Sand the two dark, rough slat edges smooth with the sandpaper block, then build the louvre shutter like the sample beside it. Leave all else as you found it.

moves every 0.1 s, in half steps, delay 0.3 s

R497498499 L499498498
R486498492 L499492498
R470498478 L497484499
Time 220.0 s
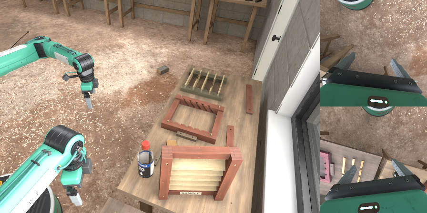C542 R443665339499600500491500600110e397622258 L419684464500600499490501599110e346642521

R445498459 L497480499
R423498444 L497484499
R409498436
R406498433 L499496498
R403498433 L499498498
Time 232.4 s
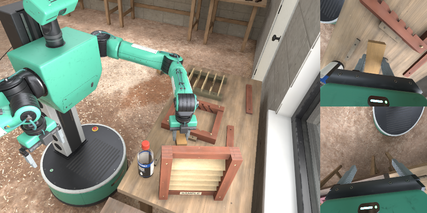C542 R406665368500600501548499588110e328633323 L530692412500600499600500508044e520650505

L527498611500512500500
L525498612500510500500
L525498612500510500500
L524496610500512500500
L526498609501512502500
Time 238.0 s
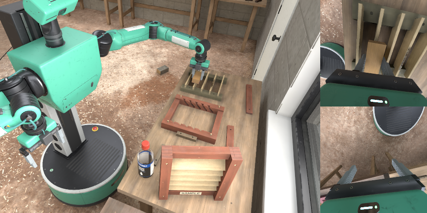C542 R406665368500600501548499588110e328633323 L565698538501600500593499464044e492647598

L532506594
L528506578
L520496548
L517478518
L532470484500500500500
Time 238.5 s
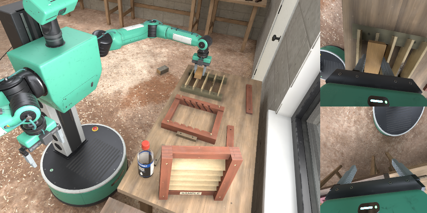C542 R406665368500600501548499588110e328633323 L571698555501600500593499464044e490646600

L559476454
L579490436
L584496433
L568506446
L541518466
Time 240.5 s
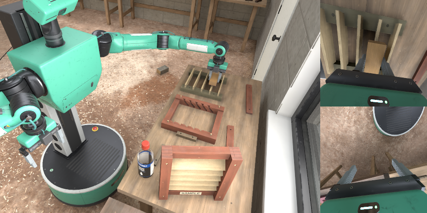C542 R406665368500600501548499588110e328633323 L592699539500600500593500464044e508654577

L465506412
L463506408
L469506423
hold
L500506509
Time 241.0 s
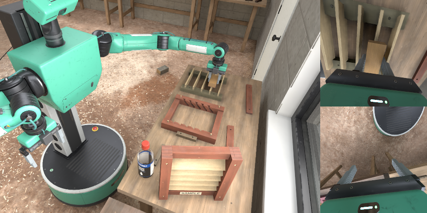C542 R406665368500600501548499588110e328633323 L588699529501600500593499464044e508655576

L518506557
L530506591
L531506597
L527504581
L512504542
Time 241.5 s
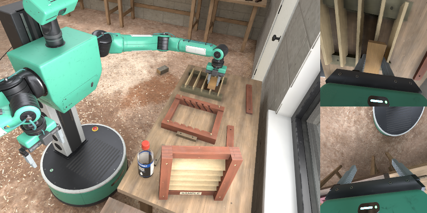C542 R406665368500600501548499588110e328633323 L588699528501600500593499463044e509656575

L494504494
L478506448
L466506414
L462506407
L468506422
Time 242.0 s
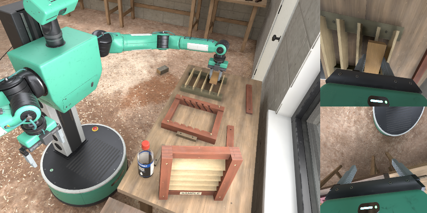C542 R406665369500600501548500588110e328633323 L591699536501600500593499464044e508655577

L479506450
hold
L495506496
hold
hold
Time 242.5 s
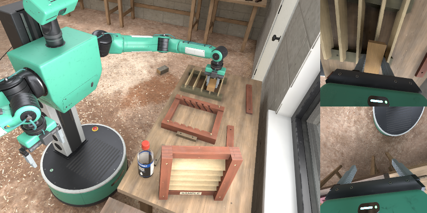C542 R406665368500600501548499588110e328633323 L585699520501600500593499464044e509657573

L496494497
L493472492
L484454472500498500500
L468450442500494500500
L453466416500490500500
L447484404500490500500
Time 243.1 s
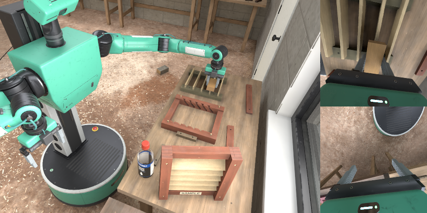C542 R406665368499600501548500588110e328633323 L584694518500600500593499464044e510656573

L444496399500490500500
L444500399500490500500
L444502399500488500500
L445502398498488501500
L445502398498490501500
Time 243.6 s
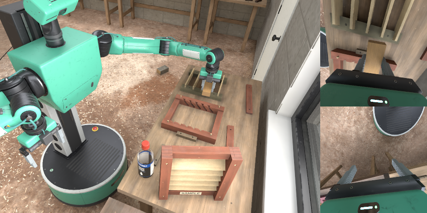C542 R406665368499600501548500588110e328633323 L572690496501600500596499472044e513658566

L444500399500490500500
L444500399500488500500
L443500397500488500500
L445502398500490500500
L445502398498490501500
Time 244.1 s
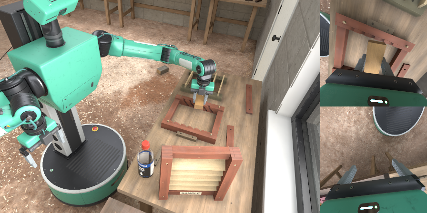C542 R406665368500600501548500588110e328633323 L555691467500600500599500483044e517664547

L445502400498488501500
L445500400499488498500
L446500399499490498500
L445500398500490500500
L444502399498490501500
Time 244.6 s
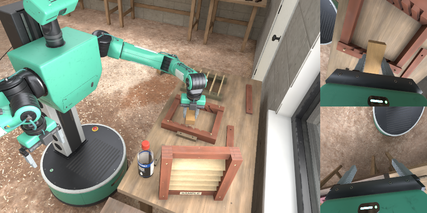C542 R406665368500600501548499588110e328633323 L541692440500600500600500493044e519668525

L445502400498490501500
L450510409499490498500
L458524425499490498500
L470538446
L483550469498496501500
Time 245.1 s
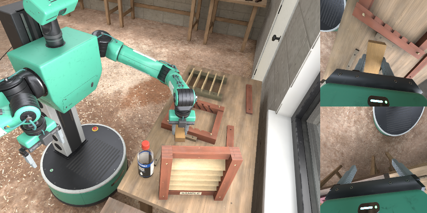C542 R406665368500600501548499588110e328633323 L526694414500600500600500502044e515669501

L490554485
L495554496
L498544501
L499528503
L499512503
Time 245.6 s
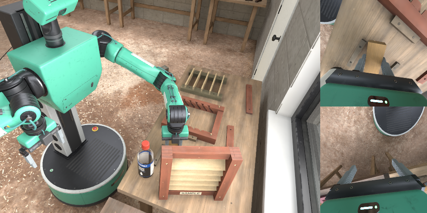C542 R406665368500600501548499588110e328633323 L521705405500600500600500506044e511674495

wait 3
L499498503
hold
L499500503500500500515
hold
hold
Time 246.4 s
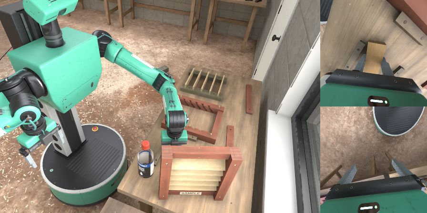C542 R406665368500600501548499588110e328633323 L521711405500600500600500506044e510677496

hold
L500486500
L500464500
L507440512500502500476
L518428536
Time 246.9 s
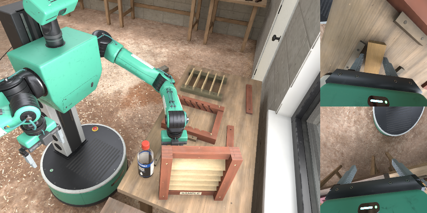C542 R406665368500600501548499588110e328633323 L521711405500600500600500506059e510677496

L536432560500504500500
L550452582500508500500
L557468594500510500500
L560474599500510500500
L560476599500510500500
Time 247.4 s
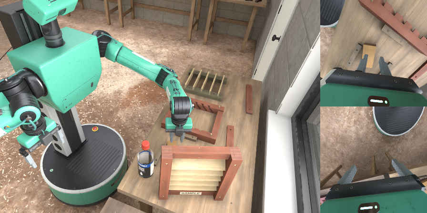C542 R406665368500600501548499588110e328633323 L528695416500600500600500502035e515670503

L560480599500508500500
L561486601500508500500
L561490601500510500500
L561494601500510500500
L560496599500510500500
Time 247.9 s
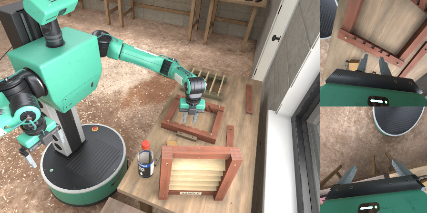C542 R406665368500600501548499588110e328633323 L545690441500600499600500494035e519668525

L560498599502510499500
L560500599502510499500
L561500601500508500500
L561500601500508500500
L561498601500510500500
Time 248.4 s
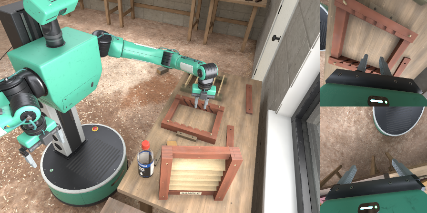C542 R406665368500600501548499588110e328633323 L562690466500600500599500485035e518664544

L560498599502510499500
L560500599502508499500
L560500599500508500500
L560498599500510500500
L560498599502510499500
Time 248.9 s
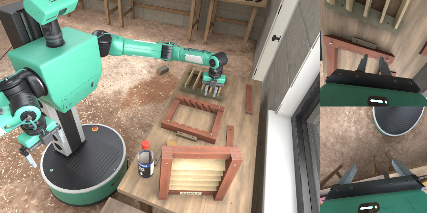C542 R406665368500600501548499588110e328633323 L578690492500600500597500477035e516660557

L559500598502510499500
L559500598499510498500
L553498587499508498500
L542498571502506499500
L528498546502504499500
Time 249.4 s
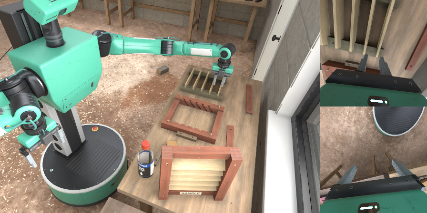C542 R406665368500600501548499588110e328633323 L595690518500600500595500468035e515656562

L516498528
L508498514
L504496507502502499500
L501496502
L498498501
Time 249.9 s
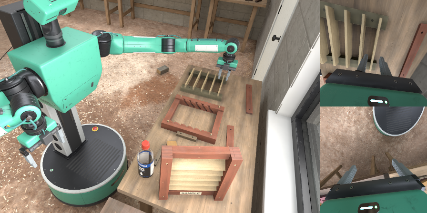C542 R406665368500600501548499588110e328633323 L602690530500600500594500465035e516653560

hold
hold
hold
L498508501499500498491
L498524505
L499540507
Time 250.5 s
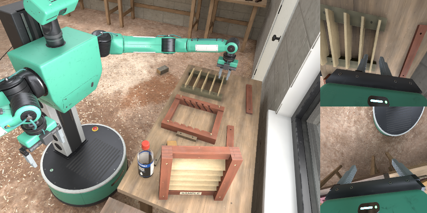C542 R406665368500600501548500588110e328633323 L603690530500600501593500464035e516653560

L499548507498500501500
L500548504
L499544503
L498532501
L497518502
